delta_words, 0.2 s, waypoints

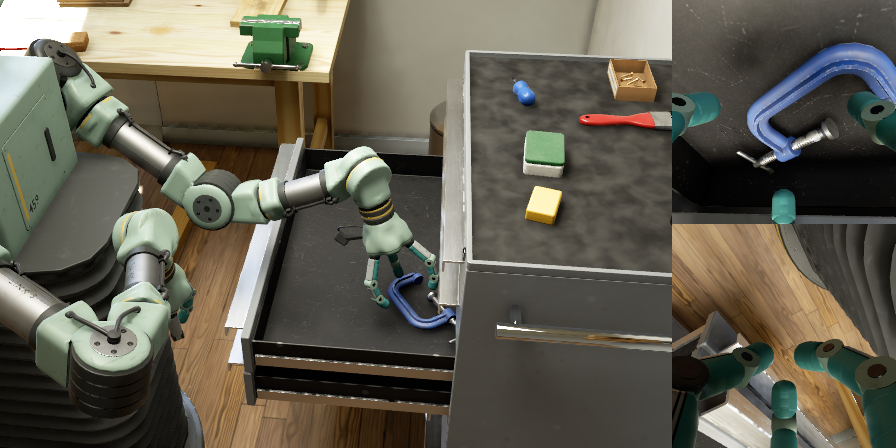R -291 1001 971, 0 98 19, -41 -17 90, 20, tips 0 -17 147, 15 8 147, -18 10 147. L 112 1040 1107, 32 93 -19, -15 25 96, 91, tips 0 54 147, 46 -27 147, -46 -27 147. Camera 1774, -1 63 78, 100 1 0

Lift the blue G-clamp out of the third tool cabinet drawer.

R right 0 close 4t500500499i500500499m503498500 L right 11 down 8 near 8 tipright 2 open 1t500500500i500500500m500500500
